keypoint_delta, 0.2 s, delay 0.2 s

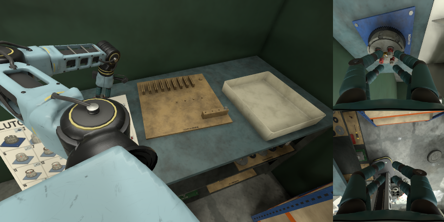R 462 364 -100, 0 100 0, 25 0 -97, 15, tips 19 -16 131, 19 15 131, -19 16 131, -19 -16 131. L -291 493 533, -36 93 1, 11 6 -99, 21, tips 19 19 131, 19 -19 131, -19 -18 131, -19 18 131. Base. Head 58 49. Camera 638, 0 75 66, 100 0 0

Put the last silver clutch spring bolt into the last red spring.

R501500501t500500500i500500500r500500500 L619500517556514531509503493t500500500i500500500m500500500r500500500 B500500500 E499500
